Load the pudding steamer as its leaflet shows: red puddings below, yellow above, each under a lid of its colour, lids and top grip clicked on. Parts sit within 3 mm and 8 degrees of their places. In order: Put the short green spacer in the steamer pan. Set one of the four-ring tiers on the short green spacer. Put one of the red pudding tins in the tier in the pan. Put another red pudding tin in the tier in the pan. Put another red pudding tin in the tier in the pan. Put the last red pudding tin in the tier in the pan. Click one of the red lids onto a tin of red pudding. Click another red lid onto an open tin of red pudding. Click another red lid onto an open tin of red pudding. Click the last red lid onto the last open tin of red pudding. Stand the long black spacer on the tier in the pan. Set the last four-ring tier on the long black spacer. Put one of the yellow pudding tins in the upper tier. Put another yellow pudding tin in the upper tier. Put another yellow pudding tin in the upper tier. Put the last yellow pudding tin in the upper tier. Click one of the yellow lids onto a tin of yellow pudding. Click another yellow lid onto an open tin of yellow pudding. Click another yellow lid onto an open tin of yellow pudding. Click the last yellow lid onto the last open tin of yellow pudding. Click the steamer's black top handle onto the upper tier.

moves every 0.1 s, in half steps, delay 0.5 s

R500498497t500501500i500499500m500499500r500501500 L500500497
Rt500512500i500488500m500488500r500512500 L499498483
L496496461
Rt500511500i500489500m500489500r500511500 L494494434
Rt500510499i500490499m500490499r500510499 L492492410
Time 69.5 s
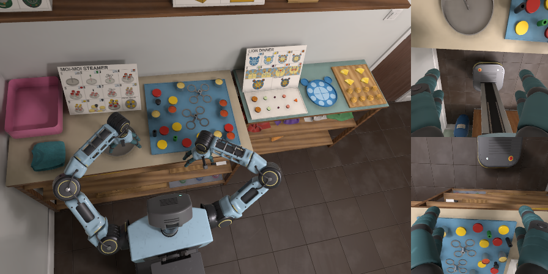C564 R539829378500600500403500475112t519434631i519566631m481566631r481434631e607772343 L451818387500600500597500525112t519566631i519434631m481434631r481566631e411777322

Rt500511500i500490500m500490500r500510500 L492490394
Rt500511500i500489500m500489500r500511500 L490490388e452502431
Rt500512500i500489500m500489500r500511500 L490490388e456504430
Rt500512500i500489500m500489500r500511500 L491492390e460508431
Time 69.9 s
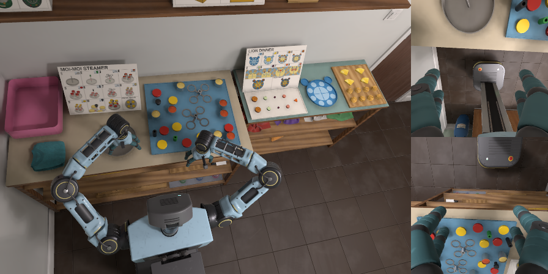C564 R539829378500600500403500475092t519446631i519555632m481555632r481445632e607772343 L450818382500600500597500525112t519566631i519434631m481434631r481566631e408776319

Rt500511500i500489500m500489500r500511500 L494492400
Rt500505500i500490500m500490500r500510500 L494494416
Rt500504500i500495500m500495500r500505500 L496494443
Rt500501500i500499500m500499500r500501500
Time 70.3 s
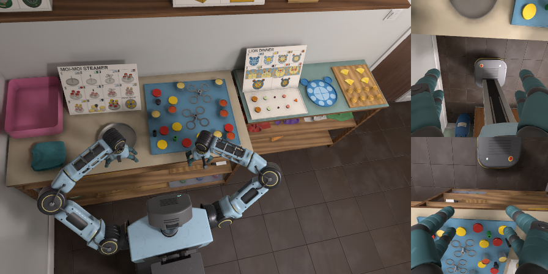C564 R539829378500600500403500475068t519459631i519543631m481543631r481457631e607772343 L449817364500600501597500525112t519566631i519434631m481434631r481566631e399777307

Rt500507498i500492498m500492498r500508498 L499498490
Rt500501499i500498499m500498499r500502499
Rt500506499i500490498m500490498r500510498
R500500497t500498501i500501501m500501501r500499501
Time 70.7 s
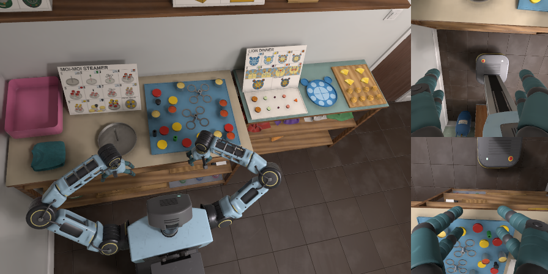C564 R539829378500600500403500475047t519469631i519532631m481532631r481468631e607772343 L448816349500600501597500525112t519566631i519434631m481434631r481566631e394779297

Rt500498501
Ri500504501m500504501r500496501
R502500496 L500498494
hold
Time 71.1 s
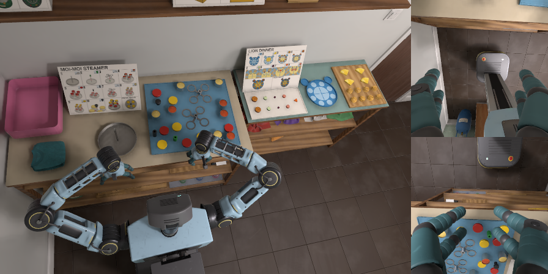C564 R539829378500600500403500475039t519473630i519528630m481528630r481472630e607772343 L448816348500600500597500525112t519566631i519434631m481434631r481566631e394779297

hold
R500498497
hold
hold
